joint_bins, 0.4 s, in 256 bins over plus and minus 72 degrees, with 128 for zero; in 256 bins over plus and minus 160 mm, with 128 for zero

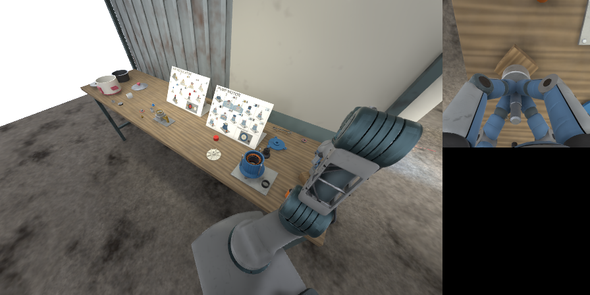R joints 89 -25 8 115 0 58 -50, 202 -467 145, 0 0 -100, 97 -25 0, 7, tips 0 -12 157, 11 0 157, 0 14 157, -15 0 157. Torso joints 582. Base. Camera 13 131 732, 62 -27 -74, -39 -92 0

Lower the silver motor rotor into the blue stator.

127 129 124 123 128 138 127 0 128 130 126 126 128 124 128 126 124 130 128 124 128 128 128 128
